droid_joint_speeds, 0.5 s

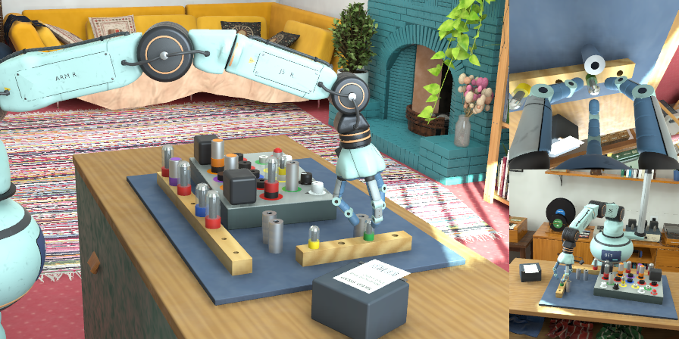R joints 20 64 40 -2 59 17, 692 -269 88, 17 -13 -98, 80 -57 21, 37, tips 0 -27 146, 23 13 147, -23 13 147. Torso joints 311. Base. Camera -72 -1504 646, 37 88 -31, 92 -38 1

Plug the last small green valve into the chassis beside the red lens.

[0.00, 0.03, 0.01, 0.00, -0.04, 0.00, 0.74, 0.000, 0.000, 0.000, 0.000, 0.000, 0.000, 0.000, 0.000, 0.000, 0.000, 0.000, 0.000, 0.000]
